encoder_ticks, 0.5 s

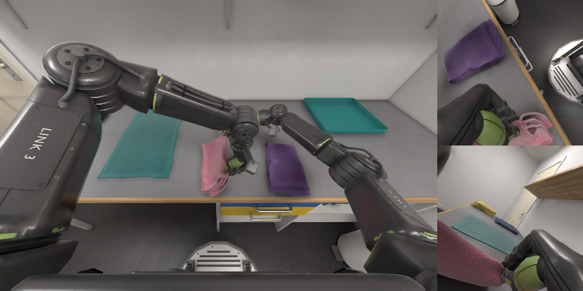R joints 62 29 -64 64 132 -57 -74, 563 -32 905, 0 58 -82, 14 81 57, 0, tips 16 34 124, 21 49 125, 4 49 127, -13 47 122, -28 49 110. L joints 109 2 -112 99 101 -64 9, 367 -36 906, 0 56 -83, -15 82 56, 1, tips 13 -31 124, 21 -48 125, 3 -48 126, -13 -47 122, -28 -49 110. Torso joints 385. Base. Head 0 49. Camera 102 0 1351, 66 0 -75, 0 -100 0
2757,2380,1321,2777,3554,1398,1208,0,16,34,124,21,49,125,4,49,127,-13,47,122,-28,49,110,3285,2073,771,3173,3199,1314,2147,1,13,-31,124,21,-48,125,3,-48,126,-13,-47,122,-28,-49,110,385,0,0,2048,2048,2602

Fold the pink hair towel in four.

2739,2405,1319,2740,3549,1359,1157,1,22,77,100,18,23,111,5,34,118,-13,47,122,-28,49,110,3207,2026,785,3117,3130,1332,2174,0,21,-75,101,18,-23,111,5,-35,118,-13,-47,121,-28,-49,110,384,0,0,2048,2048,2602
